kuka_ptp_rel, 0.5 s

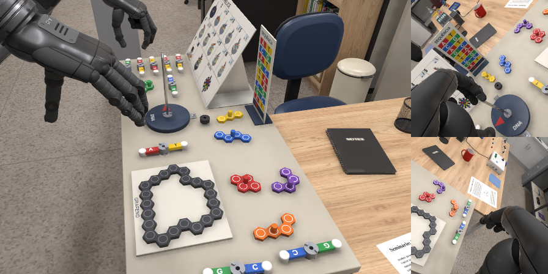R joints 129 19 -69 96 -94 109 -105, 436 -25 384, 0 0 -100, 100 0 0, 96, tips 15 -12 123, 21 106 124, 4 106 125, -13 107 122, -28 104 102. L joints 99 79 -53 99 88 -92 11, 458 444 275, -1 0 -100, -99 13 1, 42, tips 15 -17 125, 24 -72 126, 6 -76 125, -10 -40 66, -21 -39 60. Torso joints 200. Base. Camera 537 -414 647, 10 76 -64, 99 -13 0

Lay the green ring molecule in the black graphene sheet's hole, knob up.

R: PTP_REL {A1 -0.04, A2 0.06, A3 -0.01, A4 -0.01, A5 -0.02, A6 -0.03, A7 -0.06}
L: PTP_REL {A1 -11.49, A2 6.32, A3 -3.27, A4 -17.01, A5 9.06, A6 13.30, A7 -28.64}
L: GRIP(24.4)
L: SET_thumb({thumb_x -0.1, thumb_y -7.3, thumb_z -0.9})
L: SET_index({index_x 0.1, index_y 2.9, index_z -1.0})
L: SET_middle({middle_x 0.0, middle_y 5.6, middle_z -0.9})
